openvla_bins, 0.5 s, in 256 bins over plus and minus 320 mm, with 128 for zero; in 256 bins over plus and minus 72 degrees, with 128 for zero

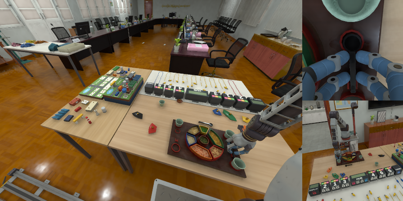R 496 297 613, 0 74 67, 96 18 -20, 8, tips 19 -12 146, 18 12 146, -18 12 147, -18 -12 146. Base. Head 15 42. Camera 674, 0 -74 -67

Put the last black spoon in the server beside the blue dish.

126 109 121 128 117 118 78 128 122 128 128 134 128 128 134 128 128 122 128 128 128 128 128 128
